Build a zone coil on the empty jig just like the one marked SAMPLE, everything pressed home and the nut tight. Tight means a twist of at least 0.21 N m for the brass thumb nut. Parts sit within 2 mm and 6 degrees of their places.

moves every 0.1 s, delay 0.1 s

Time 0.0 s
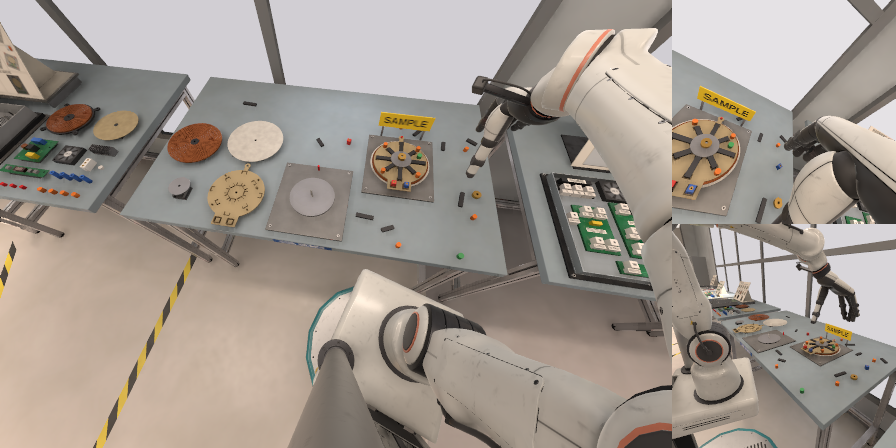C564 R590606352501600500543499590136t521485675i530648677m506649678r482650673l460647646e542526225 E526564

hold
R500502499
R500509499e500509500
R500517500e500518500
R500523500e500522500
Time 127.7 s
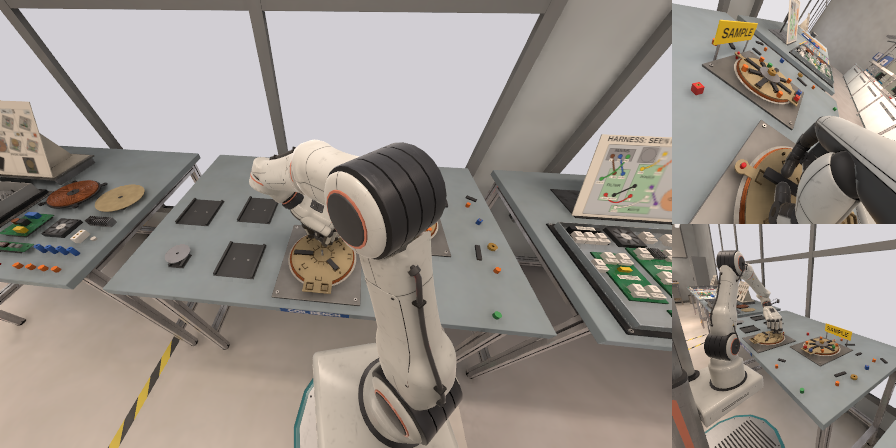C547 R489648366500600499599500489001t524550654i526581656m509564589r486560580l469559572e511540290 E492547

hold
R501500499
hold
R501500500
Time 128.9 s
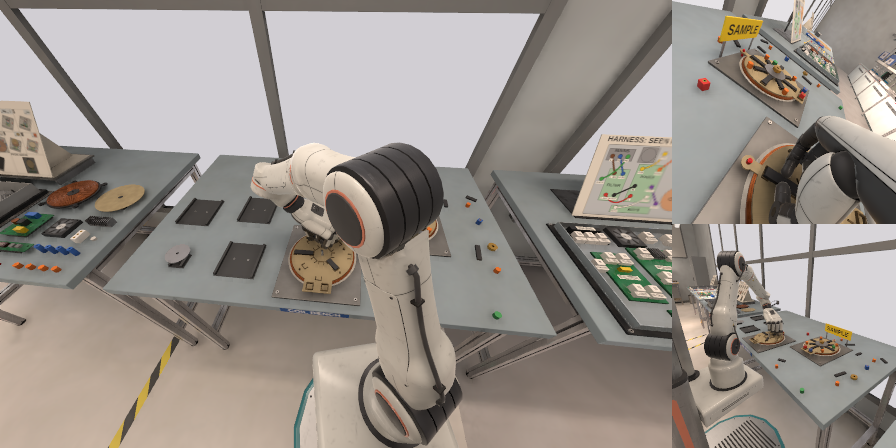C547 R489651366499600500599501489001t524550654i526581656m509564589r486560580l469559572e511540291 E492547

hold
R501500499t502509497i502491496r500501499
Rt500503499i500497499r500501500
Rt500499500i500501500r500499500
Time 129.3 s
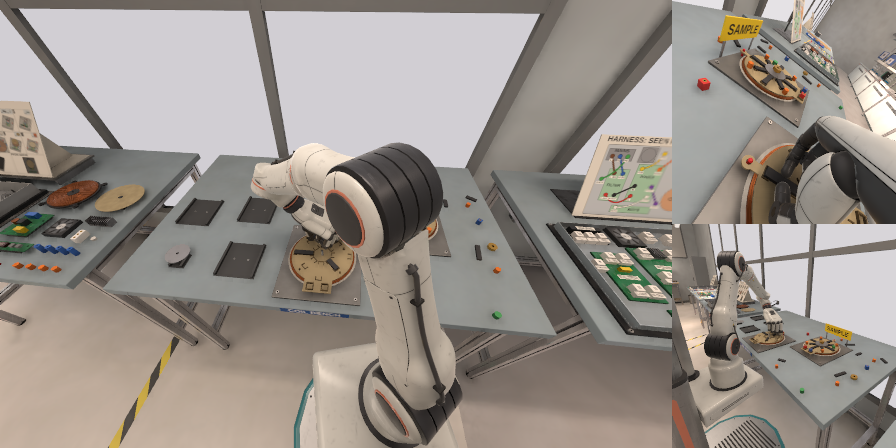C547 R489651366499600500599501489001t524550655i526581656m509564589r486561580l469559572e511540291 E492547

R501499500t500498500i500502500r500499500
R501497499t500498500i500502500
R502494500t500498500i500502500
R504488503t500495500i499506500m500499502r500500502l500499502
R508483508500499501500t500495500i499507500m500499508r500499505l500499504
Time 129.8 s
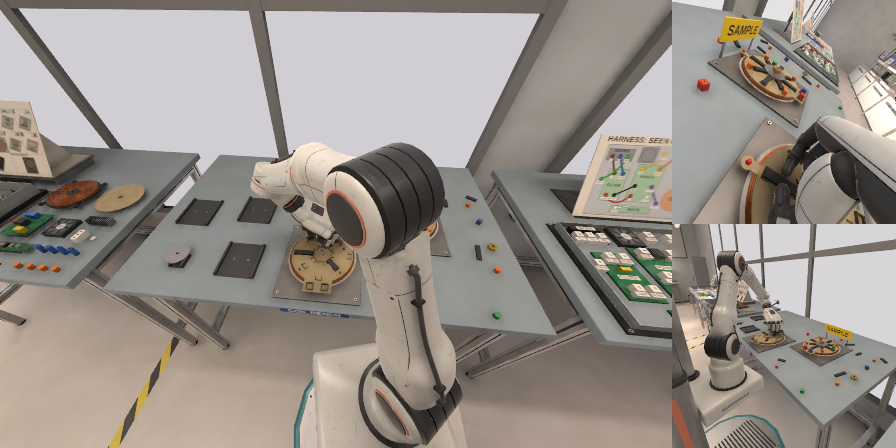C547 R489650366499600500599501489005t524547655i526584656m509564589r486560580l469559572e512540290 E492547

R520478518500497501500t500496500m500497510l501496506
R533476526500494500500m499499510r500498509l501498507
R543475529500492500500m499500508l501499504
R548477529501490499500r499499506l501500502
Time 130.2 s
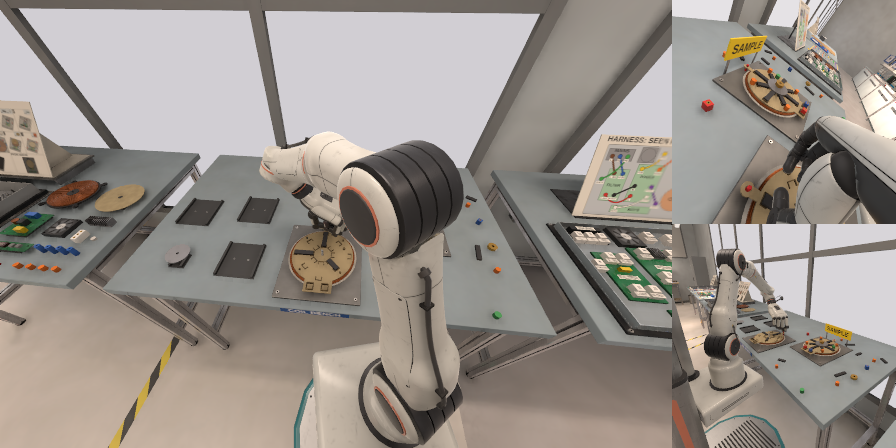C547 R499640375498600500600502496012t524543655i525590656m509561601r486557588l469556580e518538289 E492547

R550477531501488499500l500500502
R549479532501486499500m500500501r500500503l500500502
R549479534501482499500m500500501l500500503
R548481535501479499500
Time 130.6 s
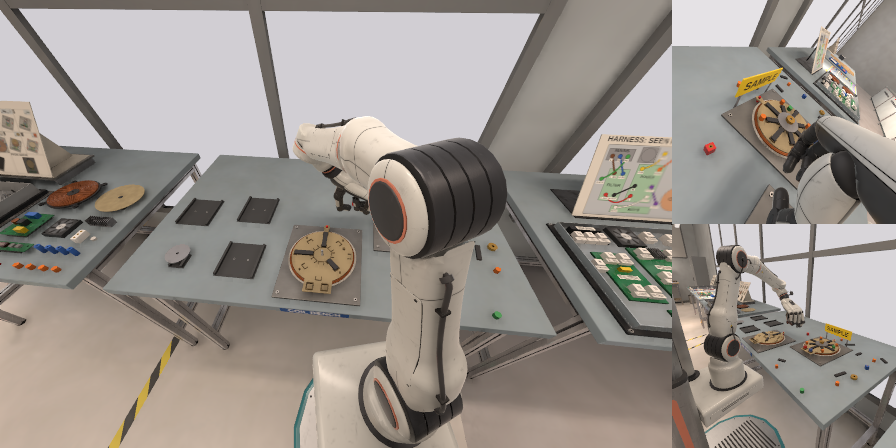C547 R520631389498600499599502515012t524542655i525591657m509561605r486557593l469556582e525536287 E492547

R549481535502474499500l501500502
R548483534502471499500
R547484533502468500500
R544487531503466500500
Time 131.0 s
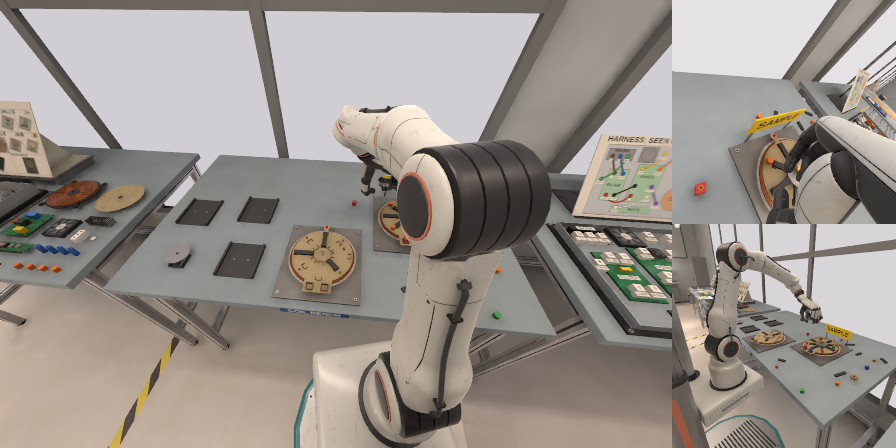C547 R540624405499600497585503553012t524542655i525591657m509561605r486557594l470556584e531535285 E492547

R539490527503468500500
R532493522503472500500
R527495520503474500500
R525497518503476500500
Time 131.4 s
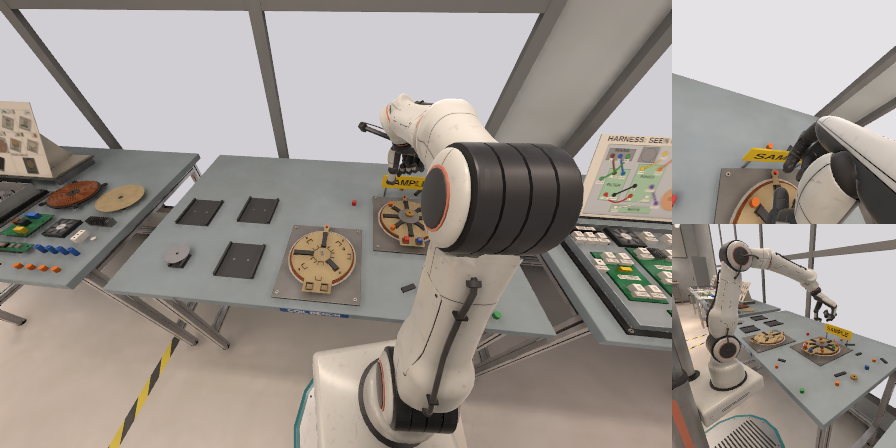C547 R554621415499600497556503583012t524542655i525591657m509561605r486557594l470556584e535535286 E492547

R523498515503478500500
R521500514503478500500
R521500515502478501500
R520501514502478501500
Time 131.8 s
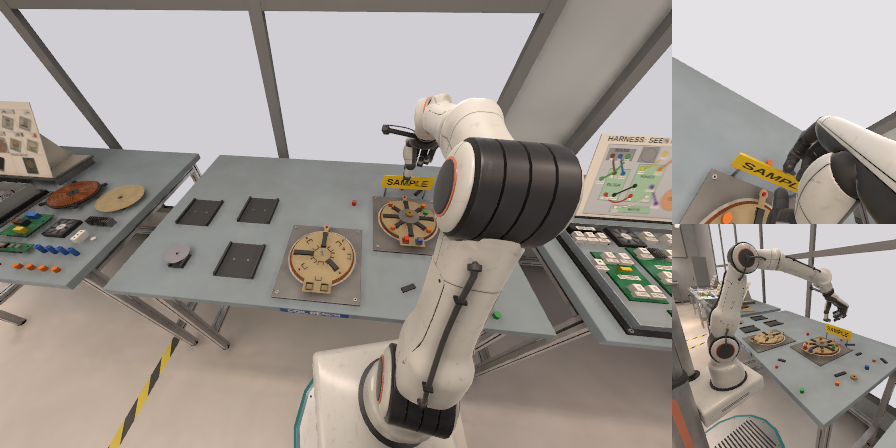C547 R566620423501600498519501598012t524542655i525591657m509561605r486557594l470556584e542538293 E492547

R519502514502478501500
R519503514501478501500
R521504515501475501500
R523505516501472501500
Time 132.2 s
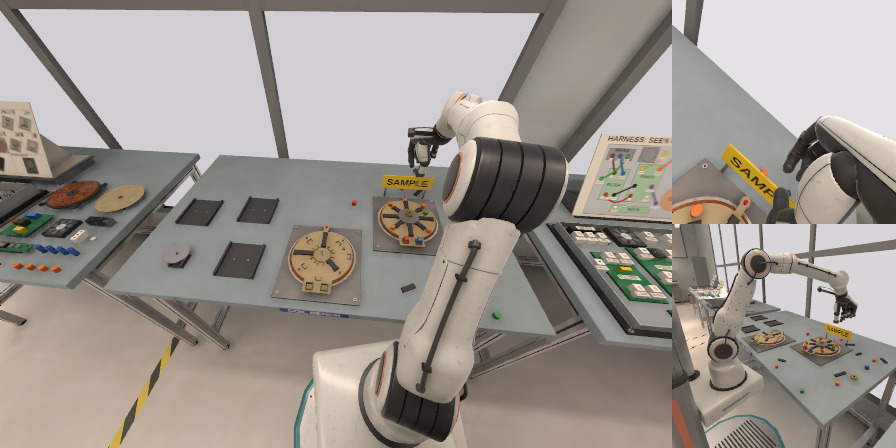C547 R574621430502600499485501599012t524542655i525591657m509561605r486557594l470556584e550545304 E492547

R522505516501473502500
R518506514500477502500
R516506512500479501500
R515508511500480501500
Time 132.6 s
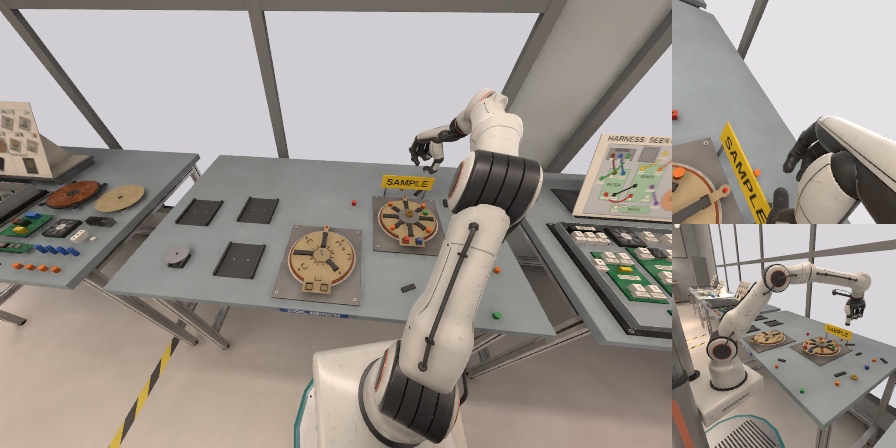C547 R583623436502600500449501586012t524542655i525591657m509561605r486557594l470556584e561560319 E492547

R513516509500483501500
R510526507500486501500
R506533505500491501500
R503536502500495501500
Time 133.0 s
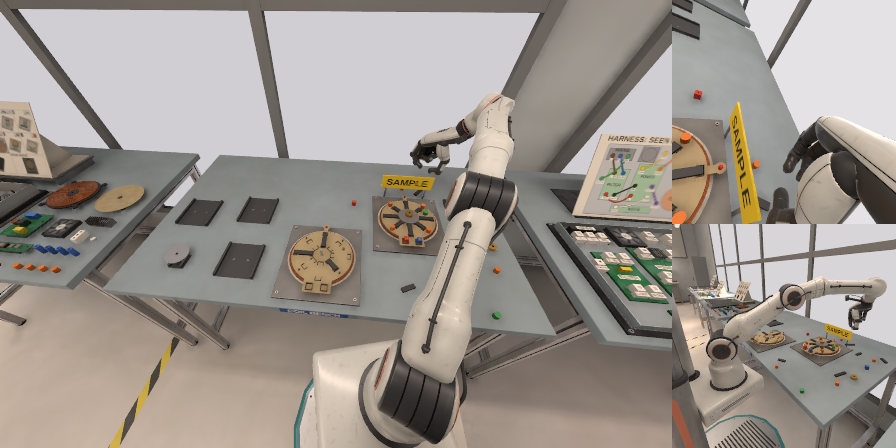C547 R588630440501600500431501572012t524542655i525591657m509561605r486557594l470556584e568574328 E492547

R501536501500497500500
R501534500500498500500
R500528500500498500500
R501520500
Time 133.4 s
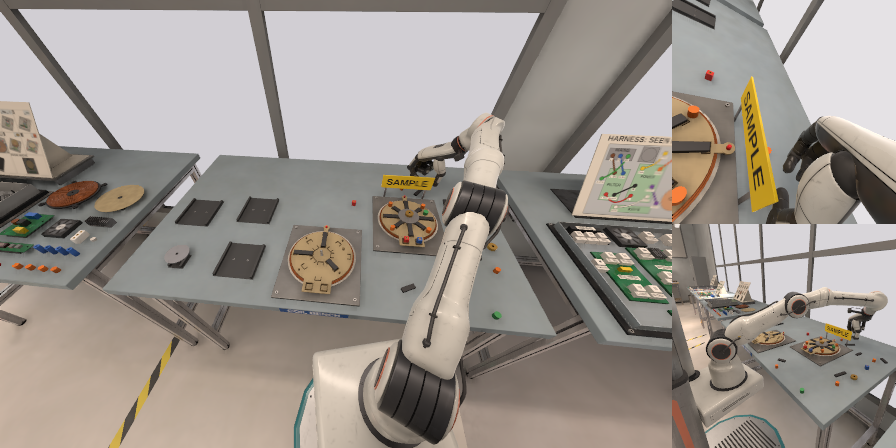C547 R589647441501600500427501568012t524542655i525591657m509561605r486557594l470556584e570582331 E492547

R500509500
hold
hold
hold
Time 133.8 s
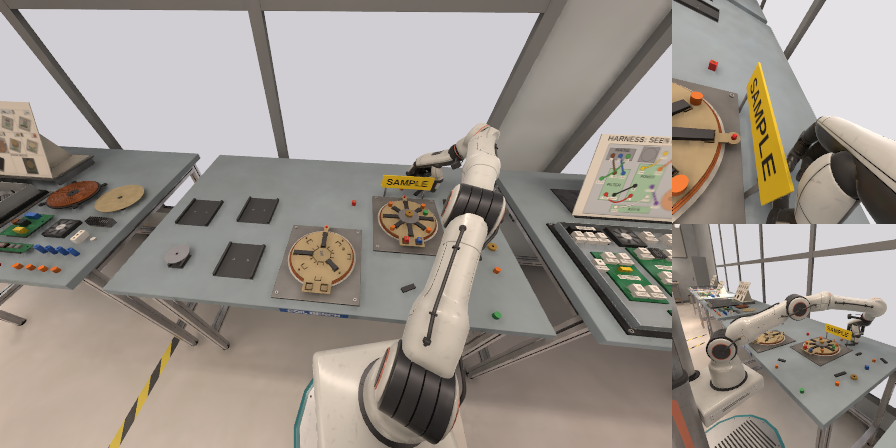C547 R590651442501600500426501567012t524542655i525591657m509561605r486557594l470556584e570583331 E492547

hold
hold
R499498498
R498498498
hold
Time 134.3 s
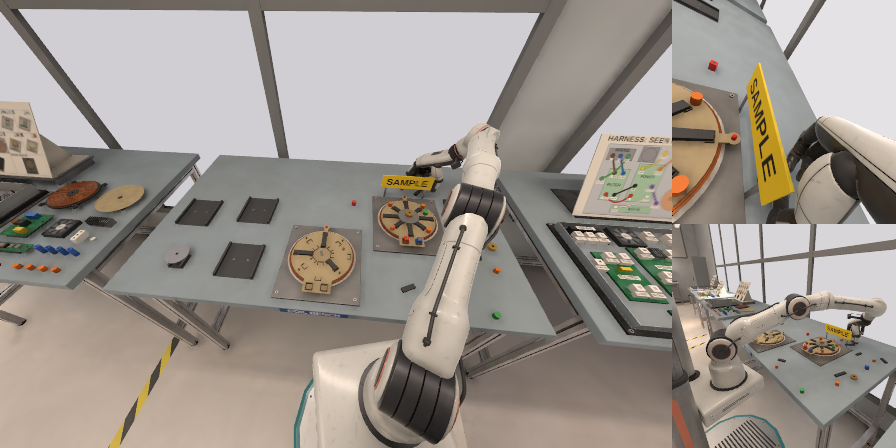C547 R590651441501600500426501567012t524542655i525591657m509561605r486557594l470556584e570582331 E492547

hold
hold
R499505499501500500500
R499511499
R500512499501501500500
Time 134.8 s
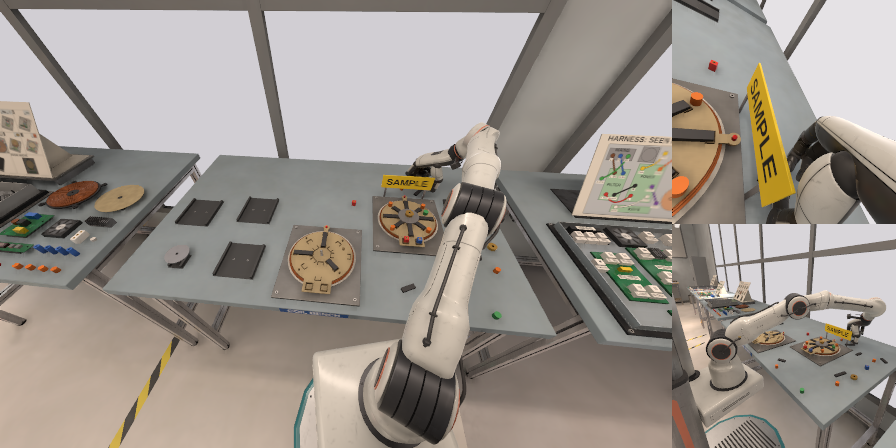C547 R589653442501600500426500567012t524542655i525591657m509561605r486557594l470556584e570582331 E492547

R500510499
R499508498
R499506498501500500500
hold
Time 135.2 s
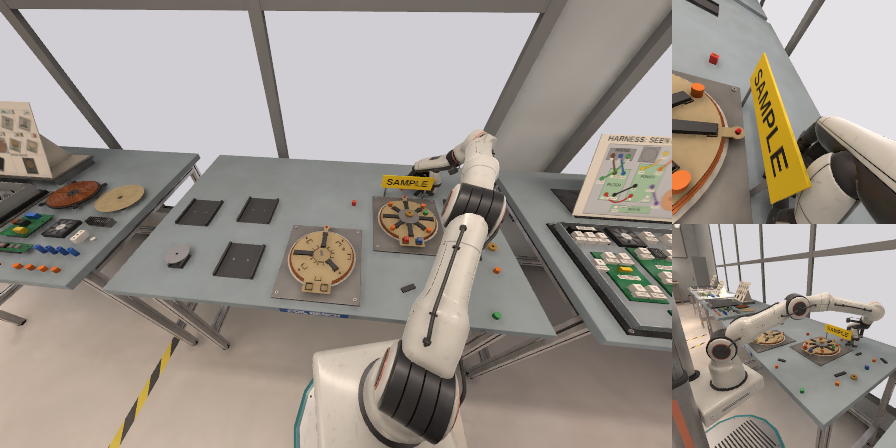C547 R589657441501600500427501568012t524543655i525591657m509561605r486557594l470556584e570583331 E492547

hold
Rt501500500
hold
Rt501503500i500498500
R500499499t500505500i500495500
R500498499
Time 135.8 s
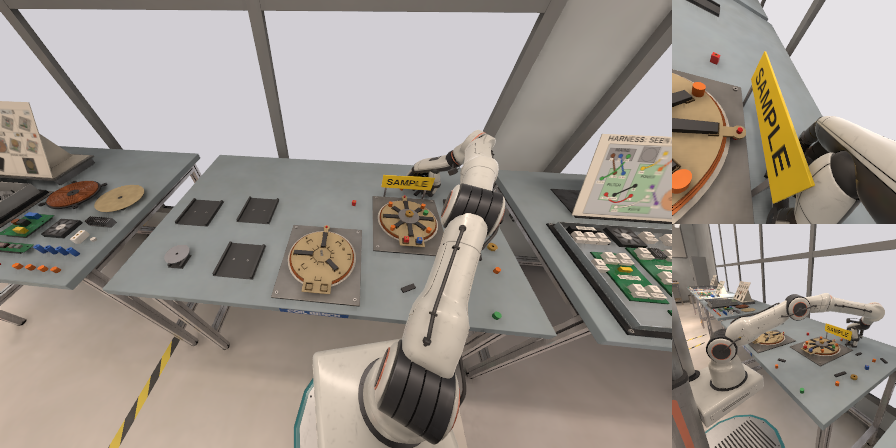C547 R589657441500600499426501568008t524545655i525589656m509561605r486557594l470556584e570583332 E492547

Rt500503500i500495500
Rt500502500i500495500
Rt500502500i500495500
Rt500503500i500495500
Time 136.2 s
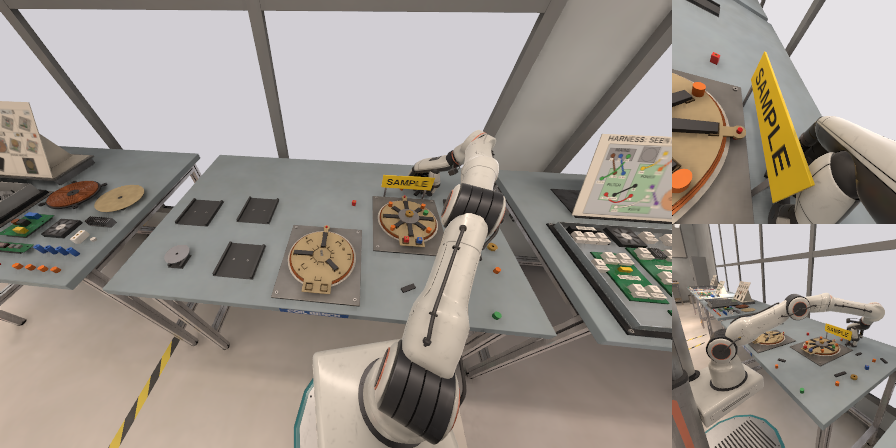C547 R589657441500600500426500568002t524549655i525583657m509561605r486557594l470556584e570583331 E492547

Rt501503500i501495500
Rt500499500i500499499
Rt501502498i501496497m500501499r500500498l500500499
Rm500501497r500501496l500500497
Rt501504499m500500496r500500496l500500497
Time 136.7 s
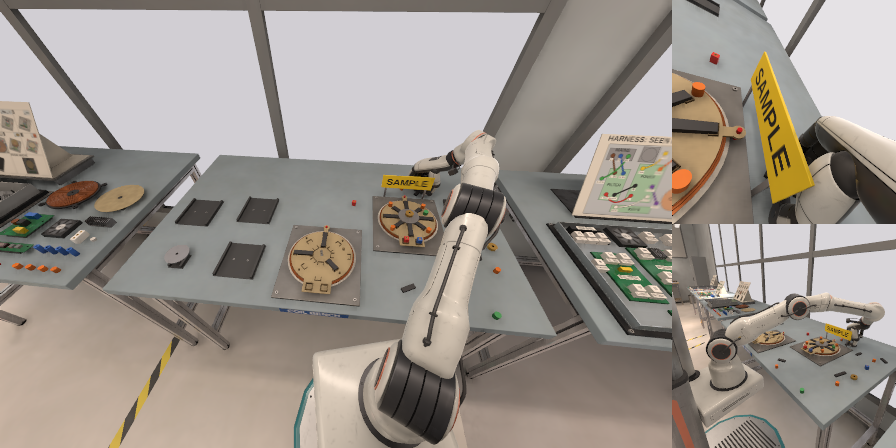C547 R589657441500600500426500568001t524550654i526581656m509562604r486557593l470556584e570582331 E492547

R500497499i500496499m500500496r500501497l500501497
R499493499r500501498
R499483499501501500500
R498471498500502500500t501505498i501496498m500500499r499500499l501500499
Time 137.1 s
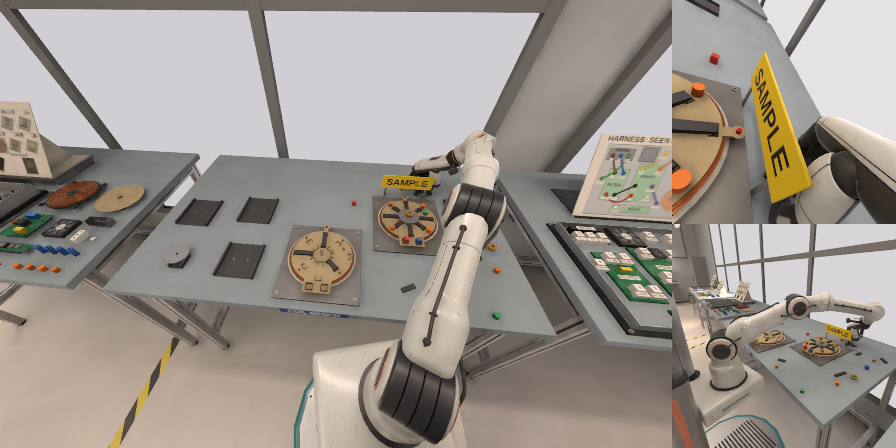C547 R589656441500600500426500568000t524550655i526581657m509562600r486558589l469557580e570582331 E492547

R498453497501504500500t501506497i501495498m500500498r499500498l501500498
R497442496501506500500m500500497r500501497
R495441494500510500500t501507497i501494497m500500496r500501496l500501497
R492450493500514500500t500508497i501493497m500500496r500501496l500501497
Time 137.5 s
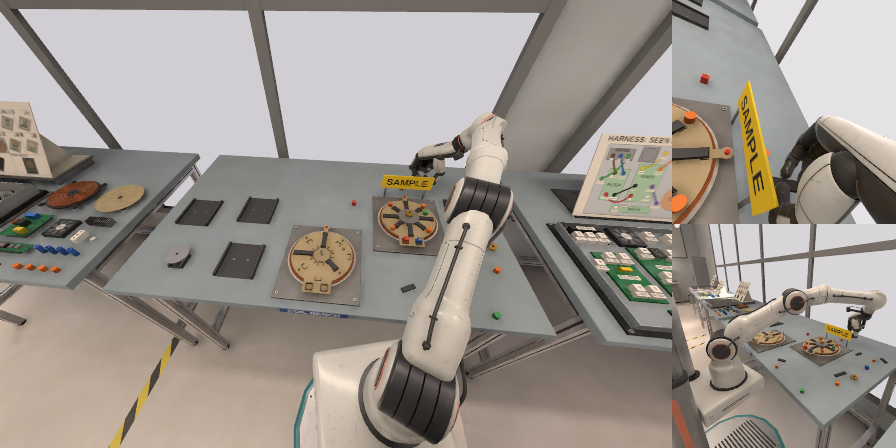C547 R588635440500600501432499573000t525550655i526580657m509562597r486558586l470557578e567572326 E492547

R490467491500519500500i501492496m500501496r500501497l500501497
R490483489500522499500t501509496r500501498
R489491488500524499500i502491495
R487493487500526499500t502510495i502490495
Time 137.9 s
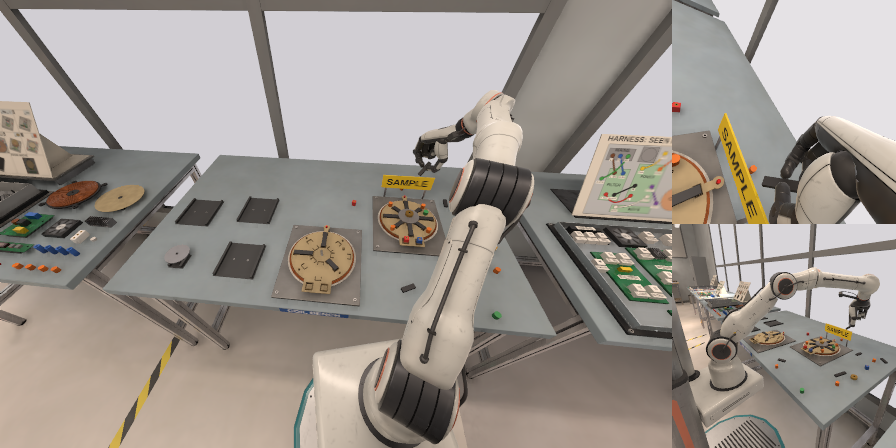C547 R585623437500600500457500590000t524550655i526581657m509563592r486560583l469558575e559554314 E492547

R487495486500528499500t502511495r499501499
R486495486501529499500i502489495m500500499l501500499
R487495487501526499500t501512494i502489494r500501498
R488496488500525499500
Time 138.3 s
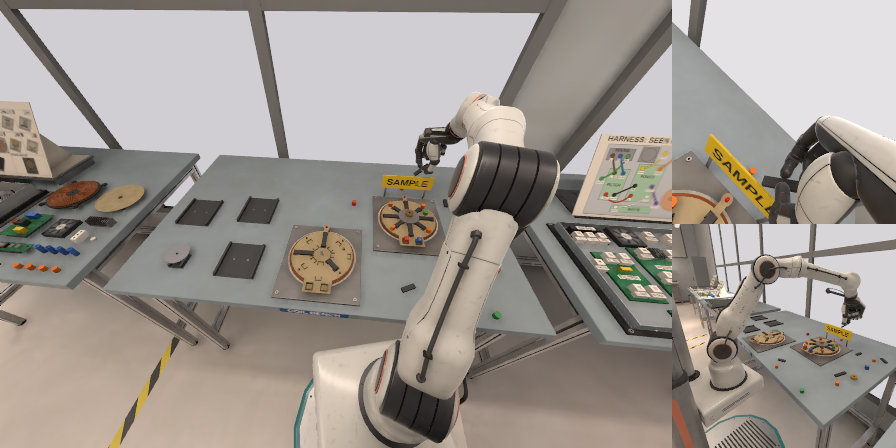C547 R579621431499600501498499600000t524550655i526580658m509563592r485560582l469558574e549543301 E492547

R489497489499524499500t502513493i502488493m500501498l500501499
R488497488499524499500
R488497488499524498500
R488497488499524498500m500500499r499501499l500500499
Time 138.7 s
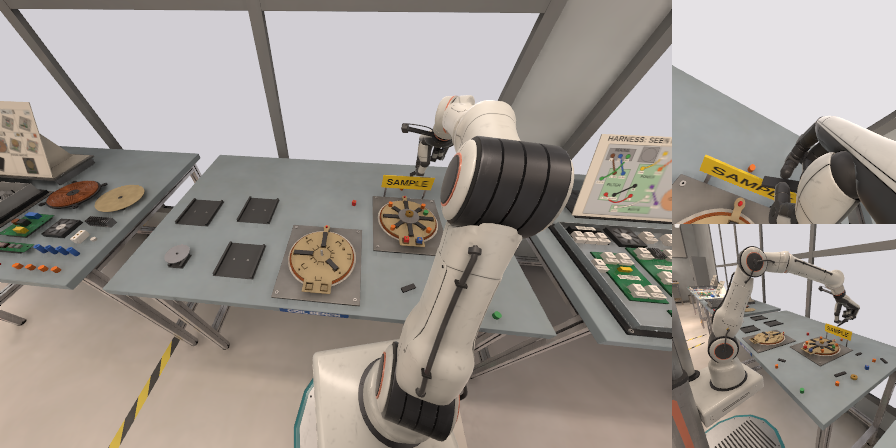C547 R575620427499600501530500595001t524550655i526580657m509564590r486561581l469559573e544539295 E492547

R487498488499525499500
R487498486499527499500
R486499485499529499500
R484499483499533499500
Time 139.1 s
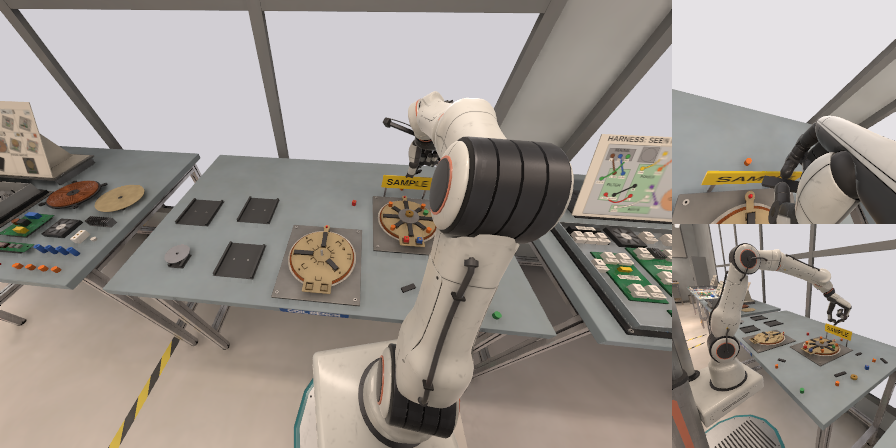C547 R569620421499600502568500573001t525550655i526580657m509564589r485561580l468559572e537537291 E492547

R482501481498537499500
R480503480498539499500
R479504479497539499500
R478505478497538499500
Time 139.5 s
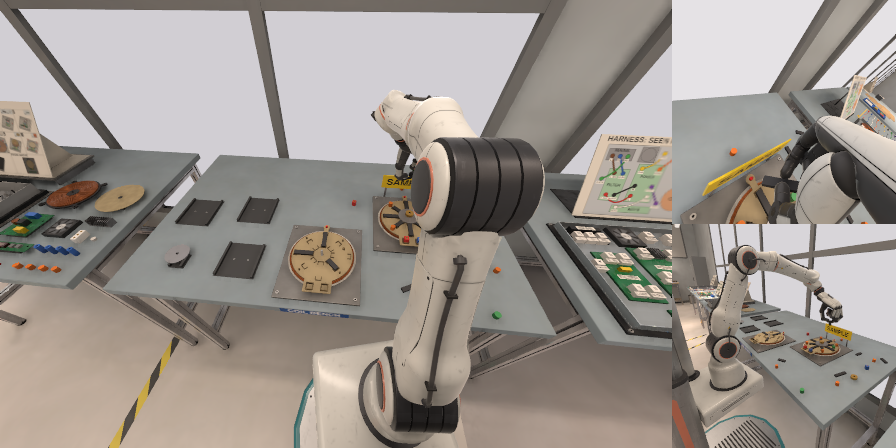C547 R563620414499600503594500533001t525550655i526580657m509564589r485561580l468559572e534538294 E492547

R477506477497539500500
R477507476497538501500
R475508475497538501500
R473509472497539501500
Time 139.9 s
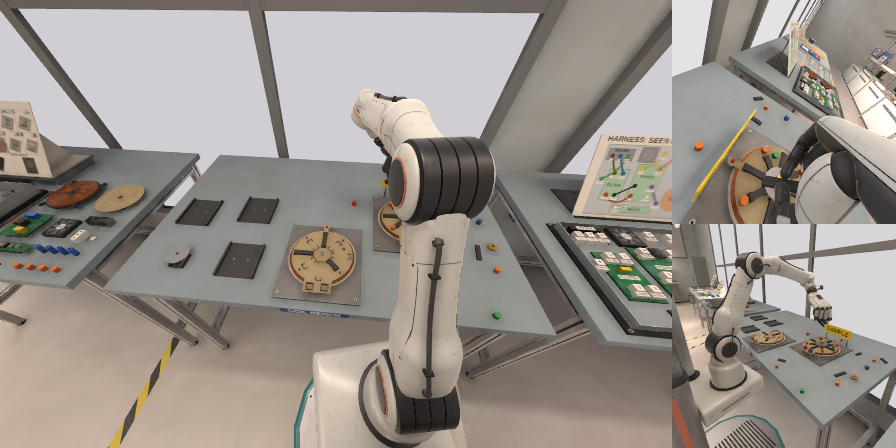C547 R552622402500600503595501469001t525550655i526580657m509564589r485561580l468559572e529544306 E492547

R471510470498539501500
R469511467498539501500
R464513465497539501500
R459516466497538502500
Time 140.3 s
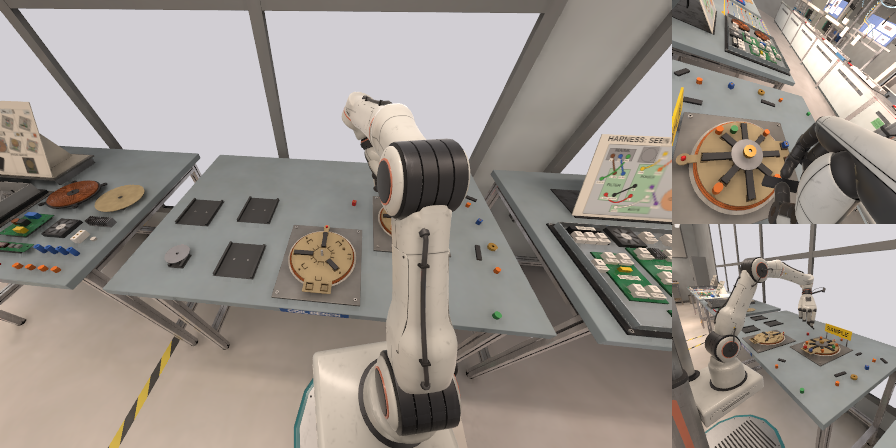C547 R539627389501600503561502421001t525550655i526580657m509564589r485561580l468559572e527547310 E492547

R456519468498536502500
R455520466498531502500
R456519461499525502500
R459519456499520502500
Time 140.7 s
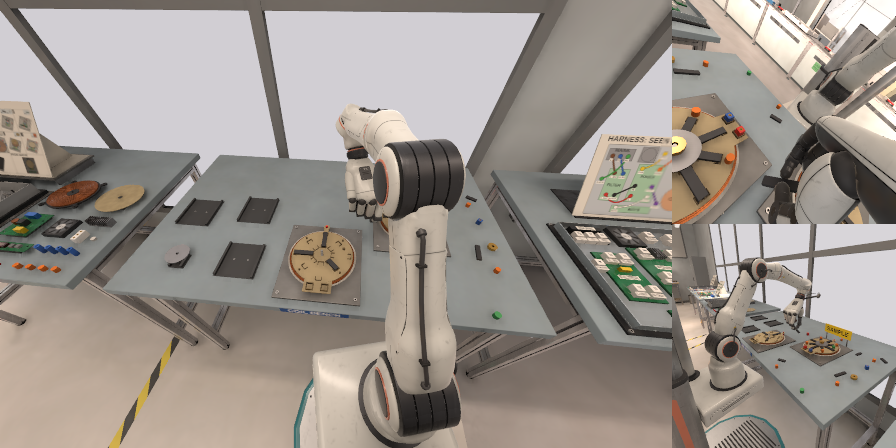C547 R521635375502600501517501401001t525550655i526580657m509564589r485561580l468559572e526545306 E492547

R462518453499516503500
R466519454499512503500
R473518460499509503500
R483515473499506503500
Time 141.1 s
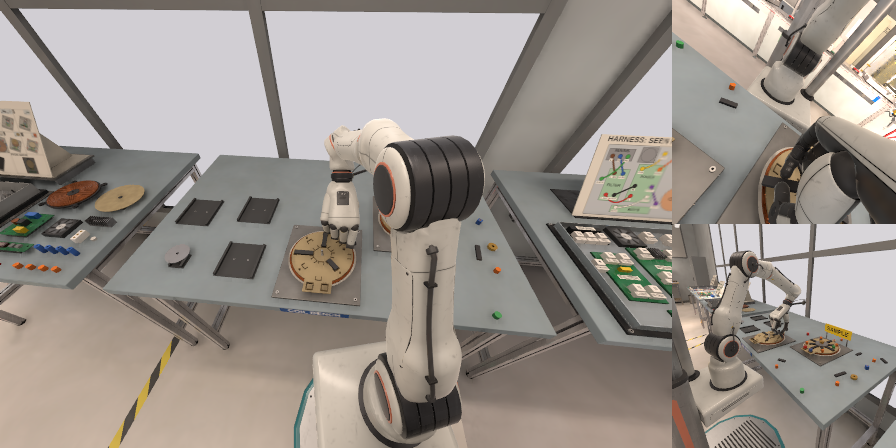C547 R505644356502600501495501400001t525550655i526580657m509564589r485561580l468559572e524539296 E492547

R491510485
R496505492t502513495r500500499
hold
Rt501508499i503486490
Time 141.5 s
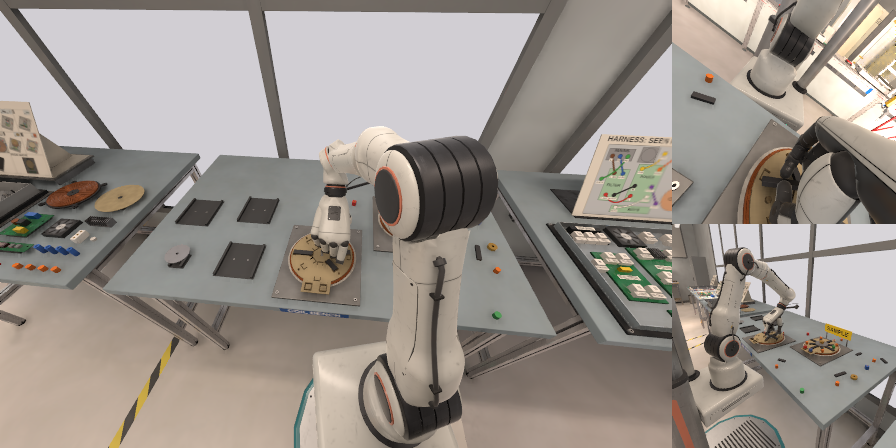C547 R501647350500600501491501400000t524553652i525582660m509564589r485561580l468559572e524539294 E492547

Rt501505499i503488492
Rt501503499i502491494
Rt501505498i501493496
R501500500
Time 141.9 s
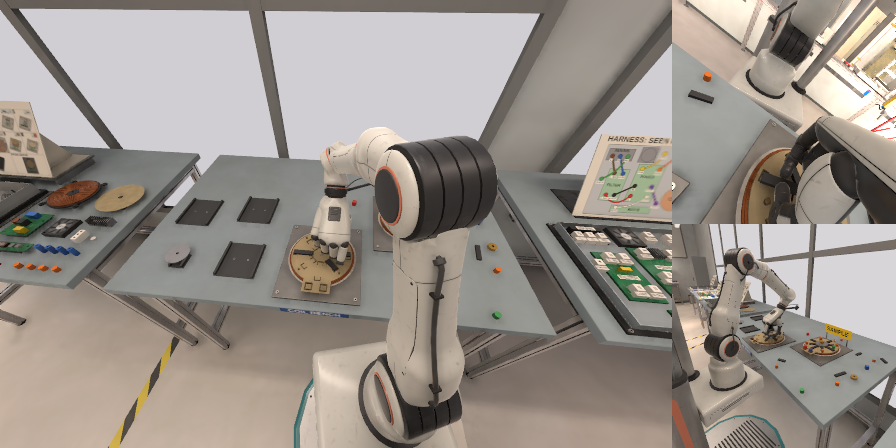C547 R501648350499600500491500400001t525550655i526580657m509564589r485561579l468559572e525539294 E492547

R502500500t500507497
hold
hold
R500500498500502500500
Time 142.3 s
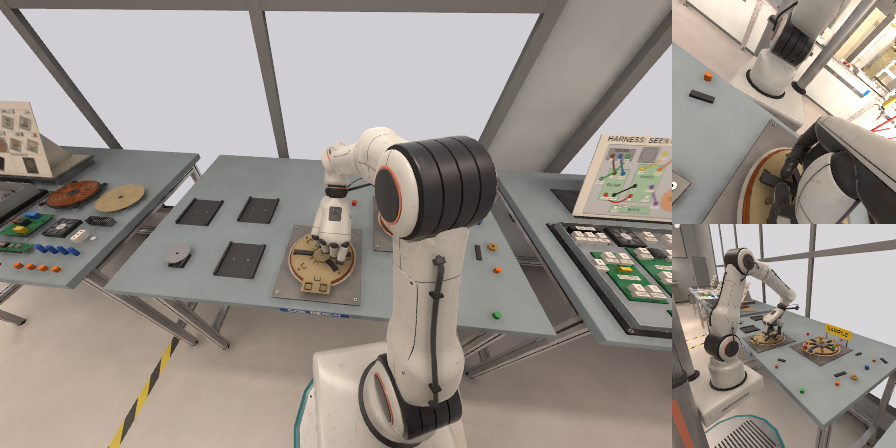C547 R502648350499600500491500400001t524550655i526580657m509564589r485561579l468559572e525539294 E492547

R499500497501503499500
R500502497
R500503498
R501504499
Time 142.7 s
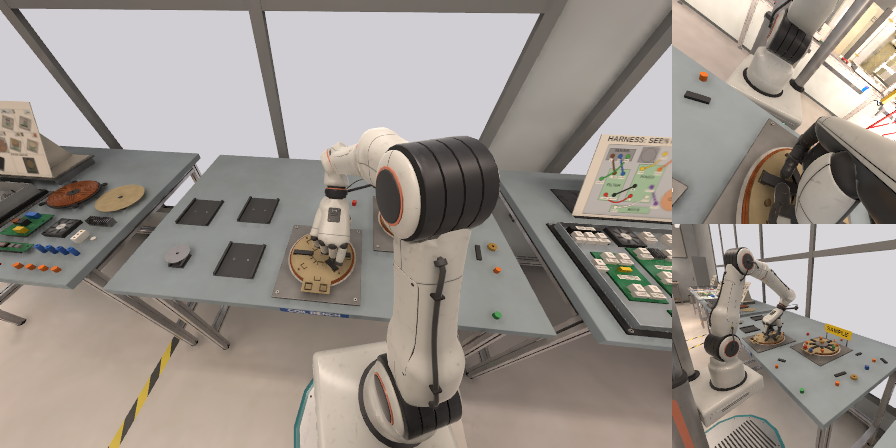C547 R501649350500600501488501401001t524550655i526580657m509564589r485561579l468559572e525539294 E492547

R501504500500500501500
R501504500
R501505500t501508496
Rt502509496i501492496
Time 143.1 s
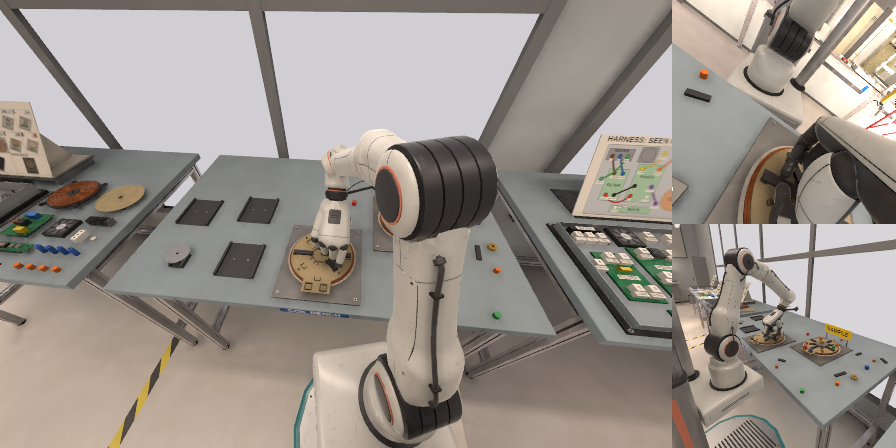C547 R501650350499600501488501401001t524550655i526580656m509564589r485561579l468559572e525539294 E492547

Rt502510496i501491496
Rt502511496i502489495
Rt502512496
Rt502513495i502488494
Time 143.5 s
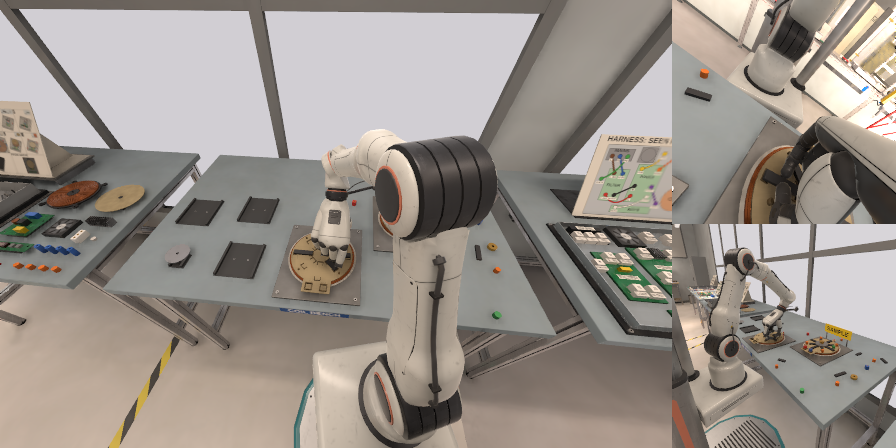C547 R501650350499600501488501401001t523550654i526581657m509564589r485561579l468559572e525539294 E492547

R501502499
R501501499t503513495
R501499499500501500500
R501498499
R500498500500502500500t502511496i502489495
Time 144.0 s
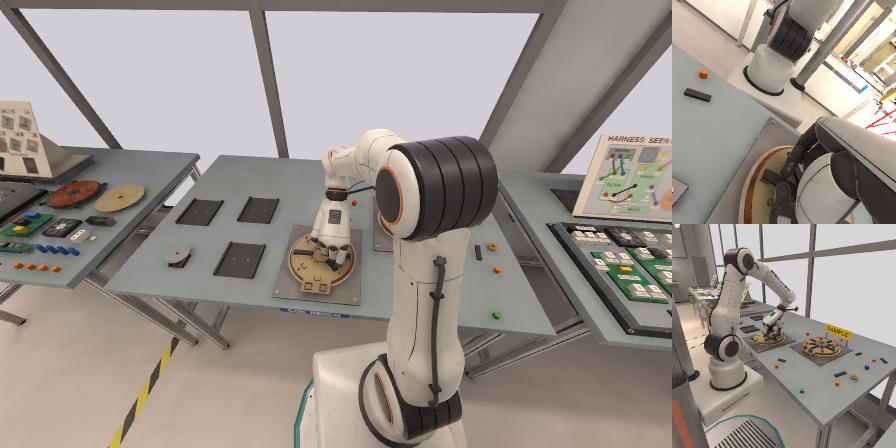C547 R502650350500600501487501401001t524550655i526581657m509564589r485561579l468559572e525539294 E492547

R500498500500503500500t501507497i501493496
R500499500500504500500t501506498i501494497
R500499500500504500500t501506497
R501499500500503500500
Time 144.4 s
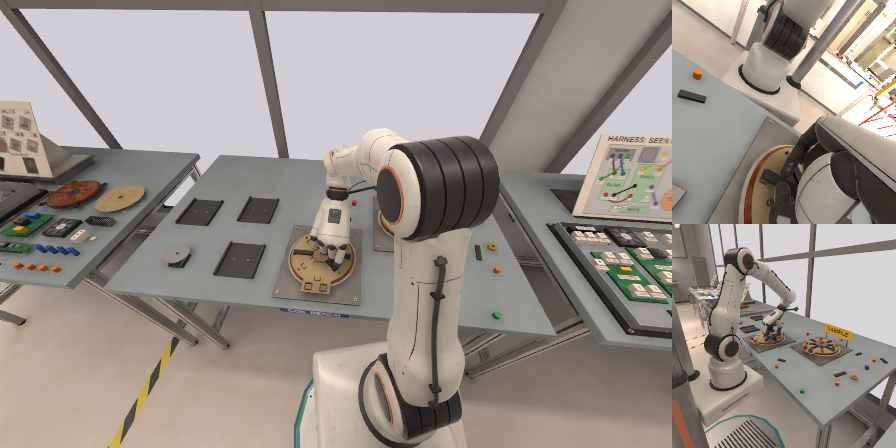C547 R501649350500600501482501402001t524550655i526580657m509564589r485561579l468559572e525539294 E492547

R501499500500503501500
hold
R500499499
hold
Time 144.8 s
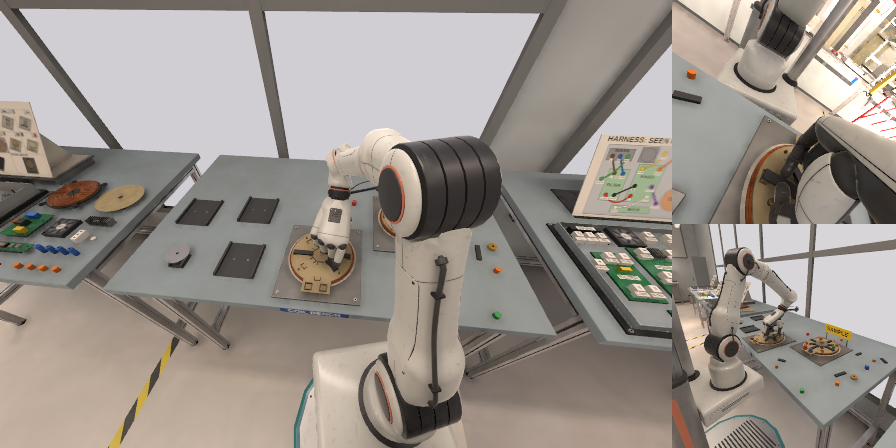C547 R501649350499600501479501402001t524550655i526580657m509564589r485561579l468559572e525539294 E492547

hold
R501499499500498499500
R501499499500497499500
R500499500500497500500
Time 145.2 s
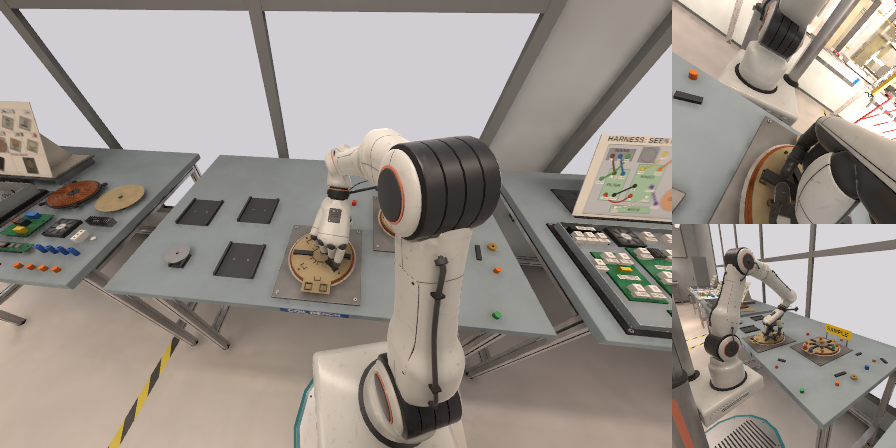C547 R501649350500600501482501402001t524550655i526580657m509564589r485561579l468559572e525539294 E492547

R500500500500497500500
R501500499500497500500
R501500499
R500501499
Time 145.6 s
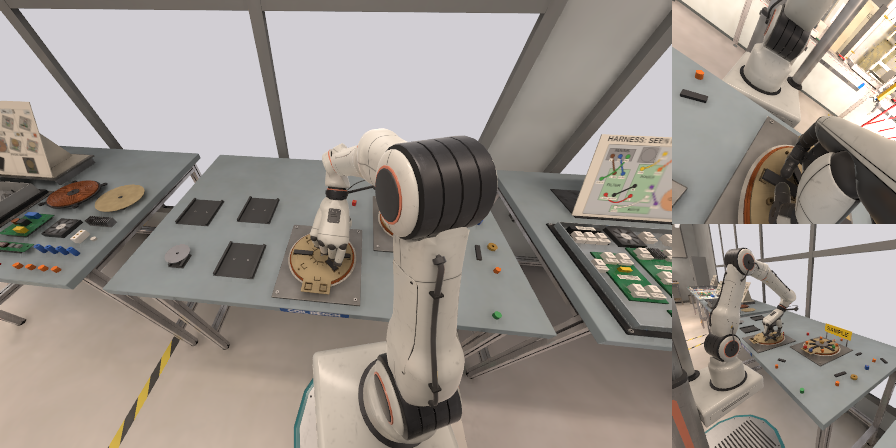C547 R501649350500600501486501401001t524550655i526580657m509564589r485561579l468559572e525539294 E492547

R500502500
R501502499
R501501499
hold
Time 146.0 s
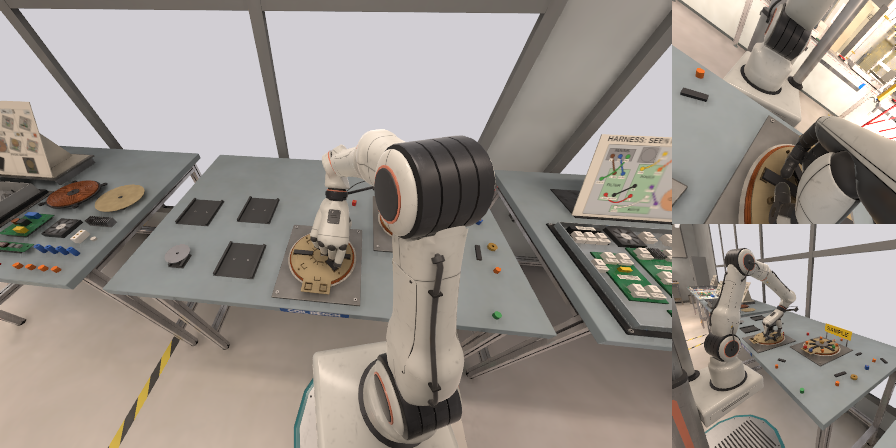C547 R501650350500600501485501401001t524550655i526580657m509564589r485561579l468559572e525539295 E492547

hold
Rt501503499i501497499
Rt499500500i500499500
Rt500499500i500501500
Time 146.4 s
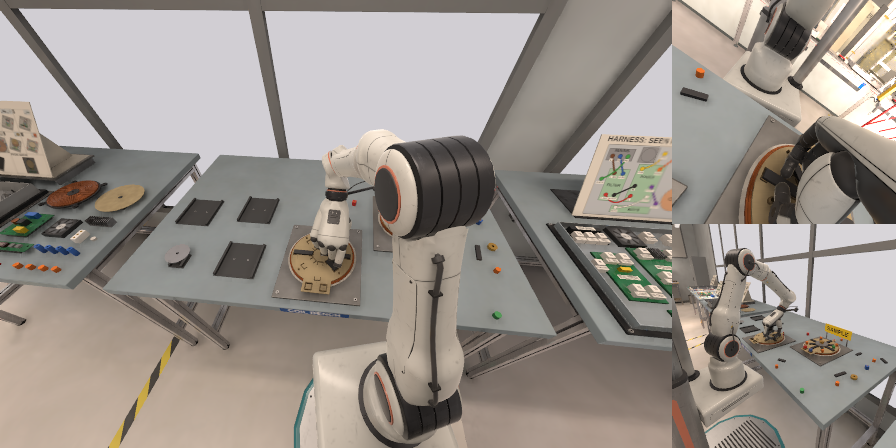C547 R501650350500600501485501401001t524550655i526580657m509564589r485561579l468559572e525539295 E492547

R501498499t500498500i500502500
R501496500t500497500i499503500
R501494500500500499500t500493500i499509500m500498507r500498506l501498505
R505490500500498499500i499509499m500499508r500498505l501498504
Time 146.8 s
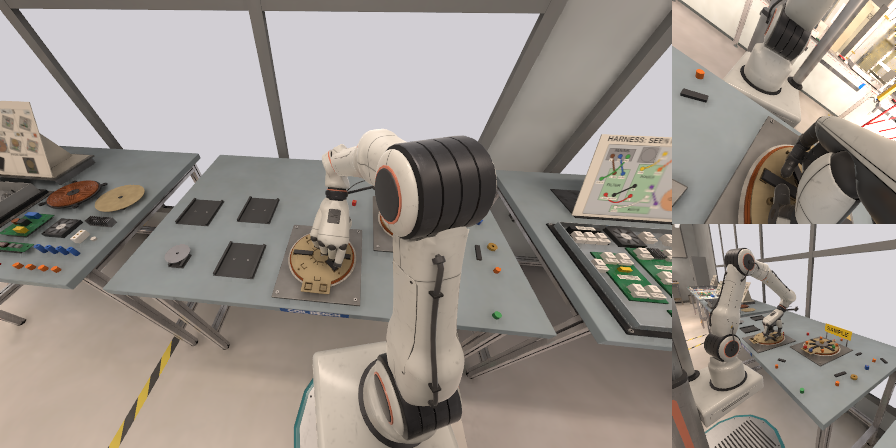C547 R501649350501600501485501401007t524546655i525585657m509563591r486560581l469558573e525539294 E492547

R511486499500496500500m500500508r500497509l501498508
R528484500500491500500m500500508r500500505l501499505
R544484502500485500500m500499507r500501505l500500504
R554486503500482500500m500499505r500500503l500500502
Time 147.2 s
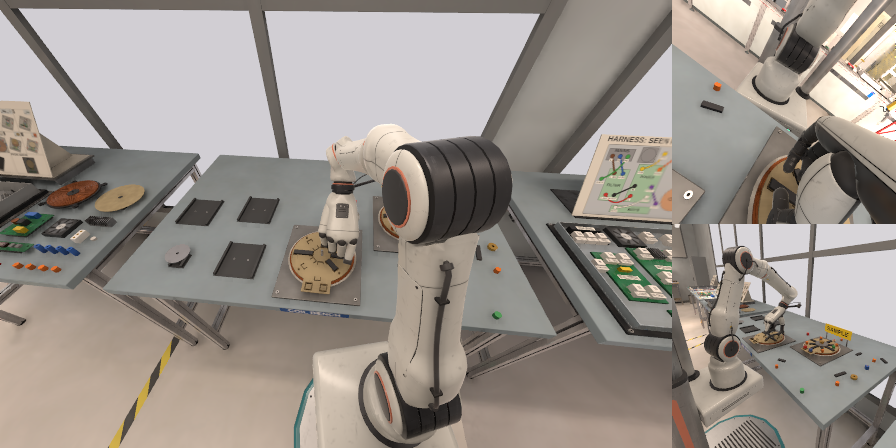C547 R512643351500600502499502400013t524542655i525591657m509562602r486559590l469556581e527537291 E492547

R559487503499480499500i500499500m500500503l501500502
R561489503499479498500r500499502l501500502
R561491503500479498500r500499502l501500502
R561493503500480498500r500499502l500499502
